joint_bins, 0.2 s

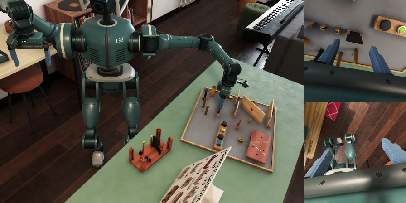R joints -17 140 41 91 -42 100 -148, 393 -276 395, 0 0 -100, 0 -100 0, 110. L joints 106 99 -101 92 -92 95 -124, 316 591 109, 0 -1 -100, 88 -47 0, 66. Torso joints 332. Base. Camera 1298 68 976, -75 12 -65, 10 99 7

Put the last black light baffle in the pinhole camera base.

128 128 128 128 128 128 128 255 127 128 127 126 128 125 126 152 128 128 128 128
